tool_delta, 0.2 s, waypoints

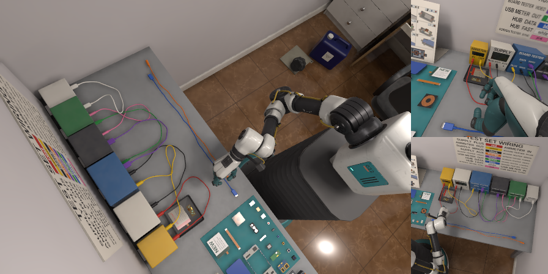R 268 1015 136, 18 91 -38, -90 0 -44, 12, tips 17 27 107, 18 66 108, 6 43 74, -10 40 66, -21 39 60. Base. Camera 1118, 18 94 30, 98 -18 0

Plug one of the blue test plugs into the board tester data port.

R506474541507500485501t500500500i500500500m500500500l500500500 B500500500
